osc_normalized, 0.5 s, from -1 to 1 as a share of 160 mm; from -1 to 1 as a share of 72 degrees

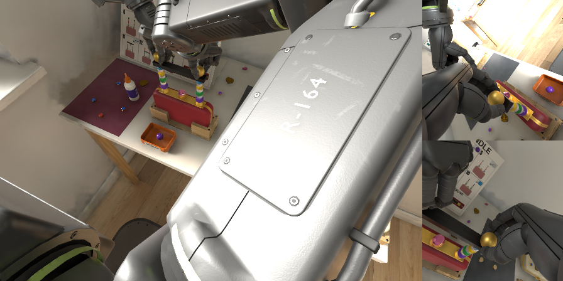R 532 -33 258, 0 1 -100, 99 -10 0, 17, tips 12 23 104, 20 53 105, 6 52 105, -8 36 47, -18 35 42. L 532 89 257, 0 1 -100, 31 95 1, 16, tips 13 -25 104, 20 -55 105, 5 -53 105, -9 -36 47, -18 -36 42. Base. Camera 150 -219 644, 47 17 -87, 41 -91 4

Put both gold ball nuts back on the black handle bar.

[-0.006, 0.001, 0.006, -0.004, -0.004, -0.017, 0.96, -0.001, -0.031, 0.008, 0.002, 0.014, 0.001, -0.003, 0.012, 0.003, 0.000, 0.000, 0.000, 0.000, 0.000, 0.000, -0.003, 0.006, 0.004, -0.001, 0.000, -0.012, 0.96, -0.004, 0.009, 0.004, 0.000, -0.010, 0.003, 0.000, -0.006, 0.003, 0.000, 0.000, 0.000, 0.000, 0.000, 0.000, 0.000, 0.000, 0.000]
